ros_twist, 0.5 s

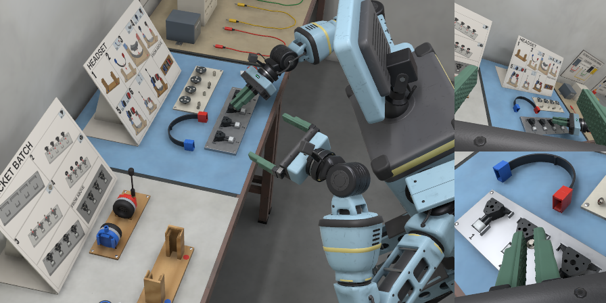R 498 -406 68, 73 40 -55, 48 -88 1, 10. L 478 149 393, 67 -74 -7, -68 -64 36, 110. Base. Camera 684 1286 1350, -7 -75 -66, -100 7 3

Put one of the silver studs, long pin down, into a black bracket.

right_twist: {linear: {x: -0.007, y: 0.007, z: 0.000}, angular: {x: 0.03, y: -0.05, z: -0.01}}
right_gripper: {position: 0.000}
left_twist: {linear: {x: 0.000, y: 0.000, z: 0.000}, angular: {x: 0.00, y: 0.00, z: 0.00}}
left_gripper: {position: 0.110}
cmd_vel: {linear: {x: 0.000, y: 0.000}, angular: {z: 0.000}}
